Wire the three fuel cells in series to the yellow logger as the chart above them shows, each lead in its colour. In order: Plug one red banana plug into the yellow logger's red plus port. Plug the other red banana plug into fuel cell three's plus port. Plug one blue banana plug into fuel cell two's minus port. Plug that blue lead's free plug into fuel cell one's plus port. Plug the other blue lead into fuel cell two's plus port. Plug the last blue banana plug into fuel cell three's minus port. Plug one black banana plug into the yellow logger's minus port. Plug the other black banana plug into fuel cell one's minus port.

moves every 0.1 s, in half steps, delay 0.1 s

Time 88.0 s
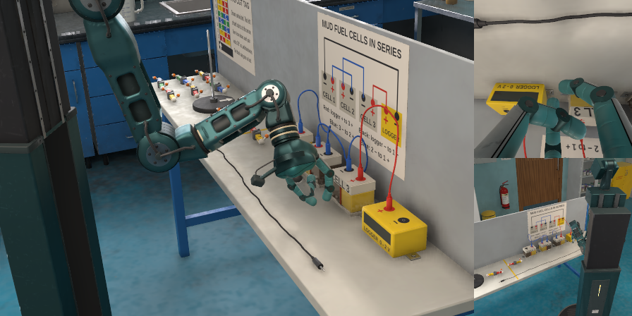C523 R529663566539592503516489598026t500529607i515509652m484509652e447629574

R482500450452470526500
R482500450451472527500
R483500451451472524500
R485504455459474522500
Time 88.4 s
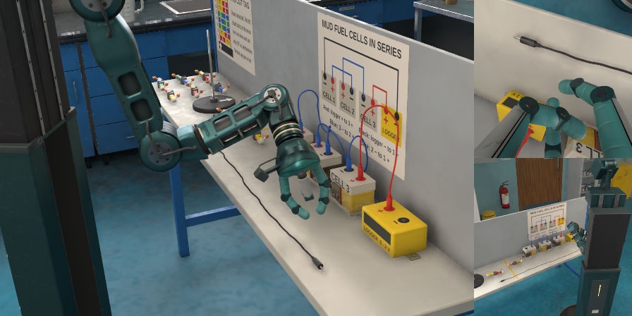C523 R525663554523594477493525596026t500529606i515509652m484509652e447629575

R490508459466478517500
R494518466475486513500
R500524474485492507500
R500518486492496503500
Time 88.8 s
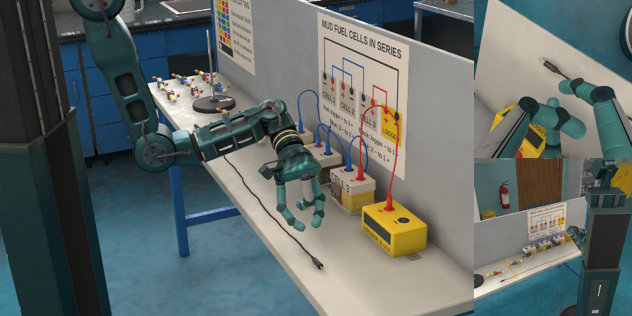C523 R522665545516589457473546585026t500529607i515509652m484509652e444629575

hold
hold
R500500500502500499500
hold
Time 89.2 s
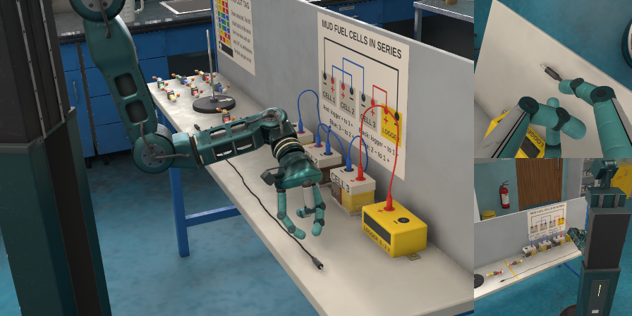C523 R522667543516587454471549582026t500529606i515509652m484509652e443629575

hold
R505514485
R509530473500498500500
R508542476
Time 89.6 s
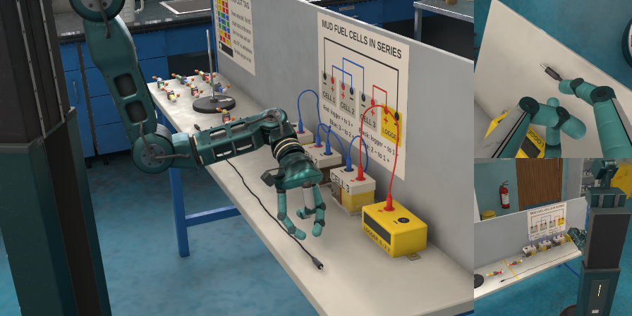C523 R523668542516588454471548583026t500529607i515509652m484509652e443629574

R505544485
R501536494500500500500
R500522500
R501514502
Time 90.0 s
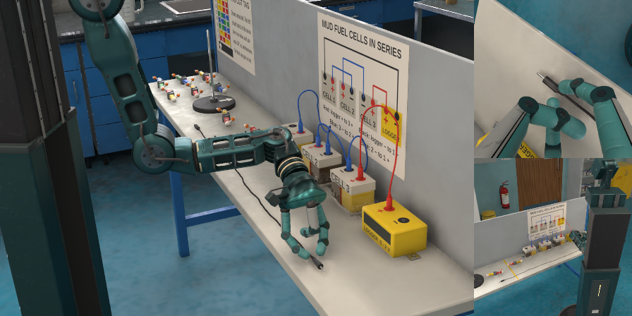C523 R524677538516588455470548583026t500529606i515509652m484509652e444629574

R500510500
hold
hold
Ri487493493m513493493
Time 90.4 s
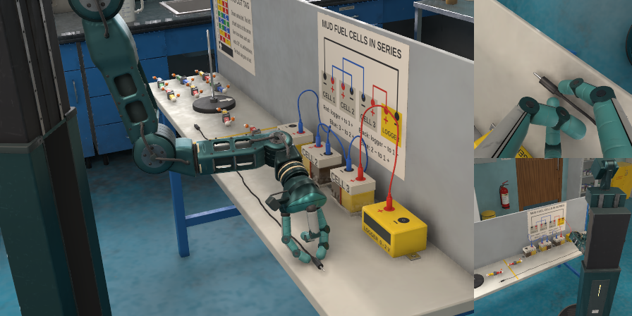C523 R524679538516587454471548582026t500529607i515509652m485509652e444629574

Ri486492492m514492492
hold
hold
hold
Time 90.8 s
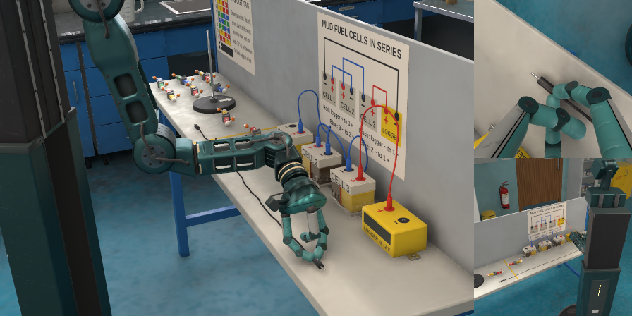C523 R524679538516588454470548582015t500529607i508505648m492505648e444629574

Rt500500498
Rt500500497
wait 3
Rt500500501i487493491m513493491
hold
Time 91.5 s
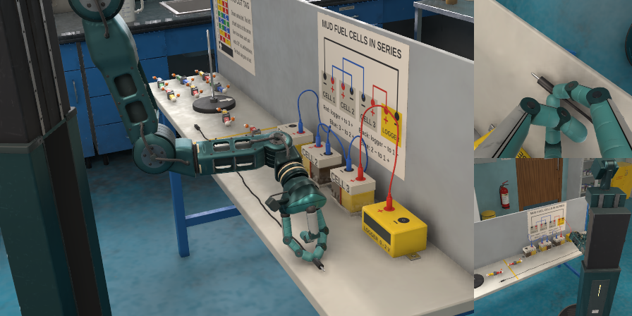C523 R524679538516588455470548582015t500529604i508505648m492505648e444629574

Rt500500502
Rt500500502
hold
Rt500500498
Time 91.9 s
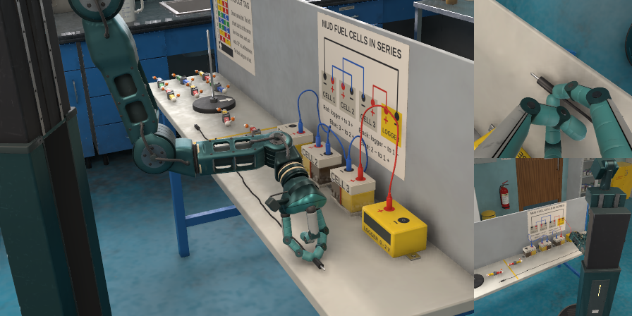C523 R524679538516588455470548582014t500529606i508504648m492504648e444629574

Rt500500497
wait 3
R500482500
R506466501503502498500
R523460506515512490500
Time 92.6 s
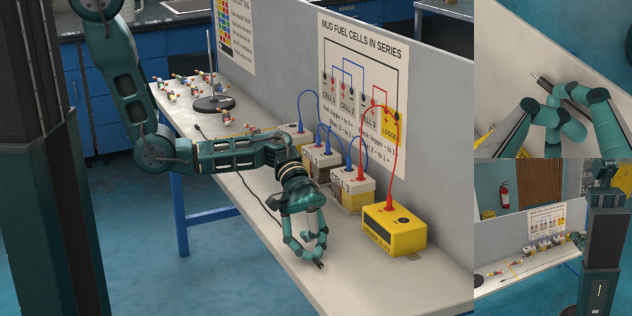C523 R524678538516588454470548582014t500529603i508504648m492504648e444629574

R544462512526522481500
R556472516535528473500
R557482518540532470500
R549486516542530466500
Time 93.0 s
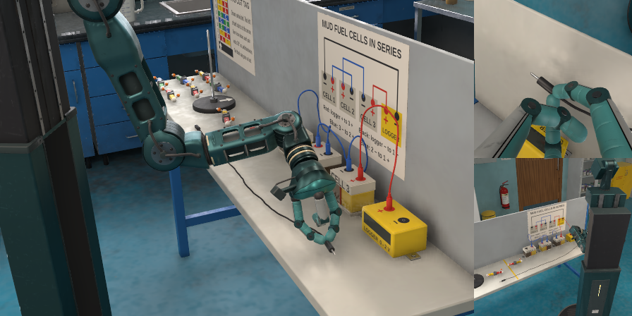C523 R532670541522592467488536593014t500529603i508504648m492504648e451628573

R540484515543528463500
R529482515542526461500
R521476515541524460500
R516472514541522460500
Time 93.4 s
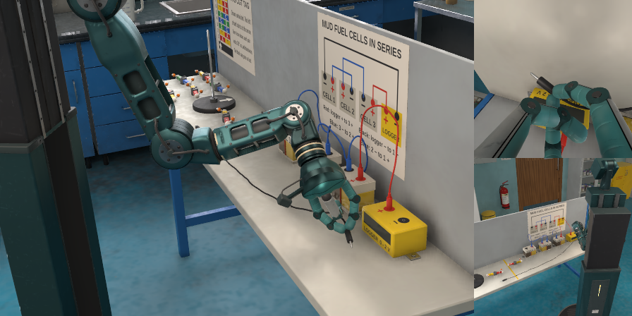C523 R541667545542590489514505599014t500529603i508504648m492504648e454627571

R515468512543522460500
R520464509546524464500
R528460506549524469500
R535460503550524475500
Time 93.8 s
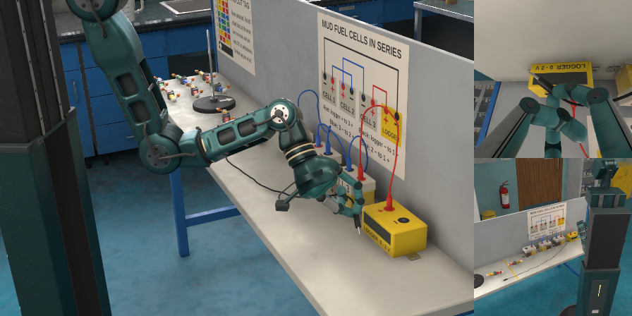C523 R546660548566575506527469591014t500529603i508504648m492504648e449628569

R543464501554524480500
R548470500556522483500
R549476499558520487500
R548482497557518489500
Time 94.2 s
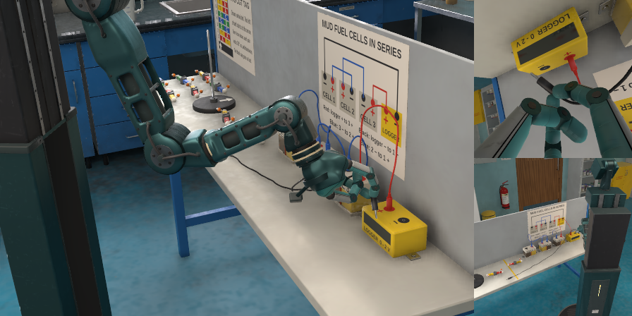C523 R555652549579558519533433566014t500529603i508504648m492504648e454626565

R548488497556516490500
R541498497551514494500
R533506496543512496500
R523516495531510497500
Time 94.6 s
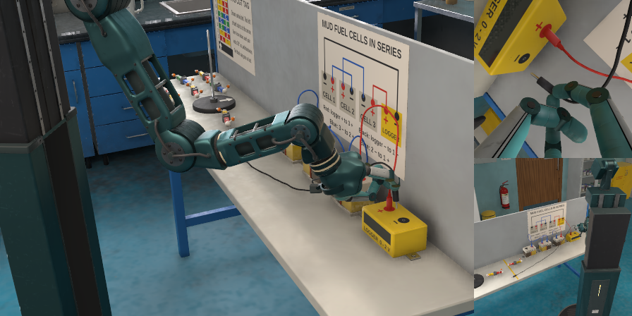C523 R565649549586542529534411529014t500529603i508504648m492504648e461623560

R512522497519506497500
R503516498509504499500
hold
hold
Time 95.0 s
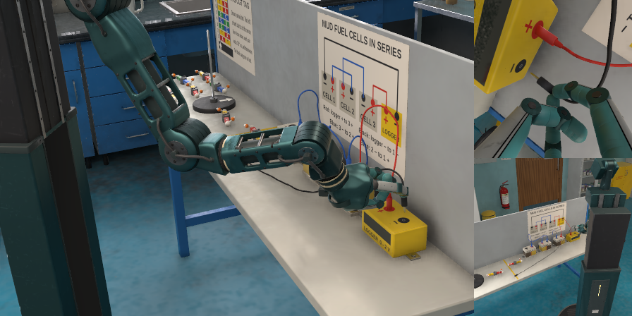C523 R569652548588536531533407512014t500529603i508504648m492504648e463622558

hold
hold
hold
R501500502
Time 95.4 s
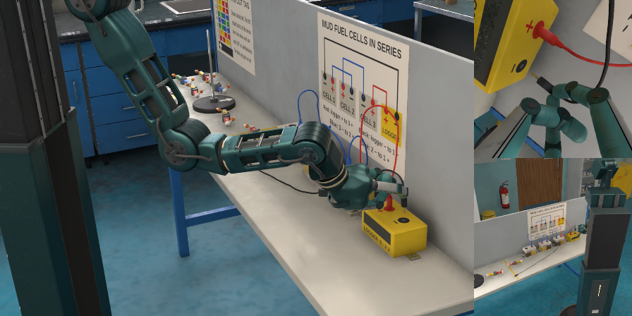C523 R568652548588536530534407512014t500529603i508504648m492504648e463622558

hold
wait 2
R500506500499498506500
R500512500498498508500
R499514503499500506500
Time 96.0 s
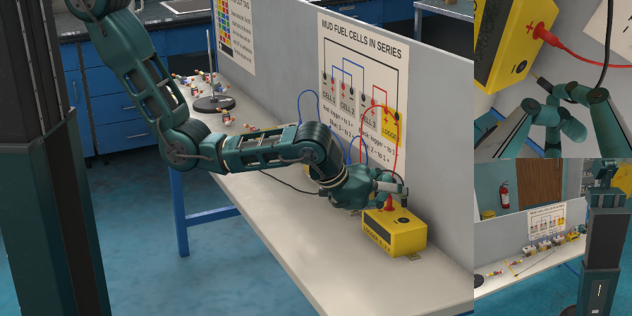C523 R569653548588537531535407513014t500529603i508504648m492504648e463622558

R499514503
R500512500
R499512498
R499512498
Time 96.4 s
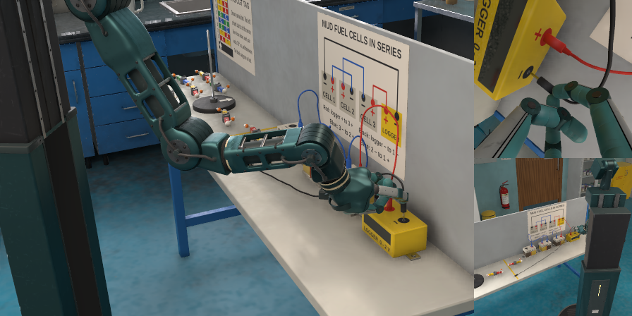C523 R569656549587540530537408513014t500529603i508504648m492504648e464621558

R500512500
hold
hold
hold
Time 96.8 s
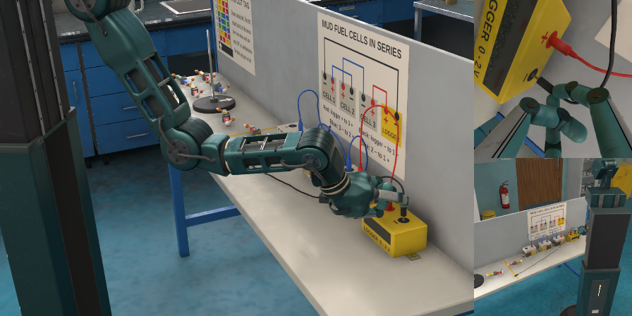C523 R569658548587539530537408513014t500529603i508504648m492504648e464621558

hold
R500510500
R500518500
R498522501
